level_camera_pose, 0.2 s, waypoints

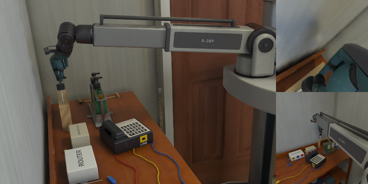R -363 428 1300, 0 100 0, -60 0 80, 1, tips 15 35 122, 15 67 123, 6 33 78, -8 29 70, -16 30 61. Base. Camera 666, -2 37 93, 100 7 0
R409607575500600500440500580001t500500500i500500500m500500500r500500500l500500500 B500500500

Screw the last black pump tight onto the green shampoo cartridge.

R412590575500600500440500580000t501514495i502485497m501498494r500499495l500501497
